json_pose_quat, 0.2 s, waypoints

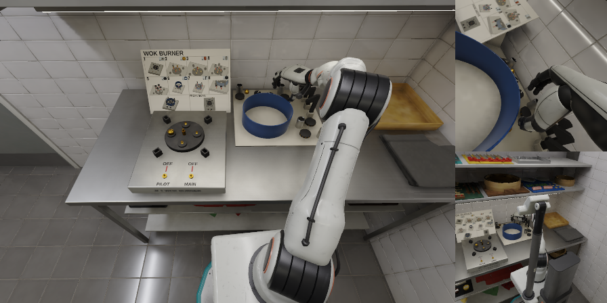R 835 -216 96, 36 -4 -93, 82 49 30, 81, tips 21 16 177, 34 119 178, 9 116 178, -14 57 94, -30 55 85. Base. Camera 16 148 711, 60 -6 -80, -10 -100 0
{"arm": {"position": [0.835, -0.216, 0.096], "rotation": [0.168, 0.498, 0.847, 0.077], "gripper": 0.081, "thumb": [0.021, 0.016, 0.177], "index": [0.034, 0.119, 0.178], "middle": [0.009, 0.116, 0.178], "ring": [-0.014, 0.057, 0.094], "little": [-0.030, 0.055, 0.085]}, "base": [0.000, 0.000, 0.000]}

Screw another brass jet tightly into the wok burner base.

{"arm": {"position": [0.830, -0.220, 0.098], "rotation": [0.140, 0.493, 0.856, 0.066], "gripper": 0.049, "thumb": [0.021, 0.030, 0.177], "index": [0.034, 0.099, 0.178], "middle": [0.009, 0.097, 0.178], "ring": [-0.014, 0.056, 0.093], "little": [-0.030, 0.055, 0.084]}}
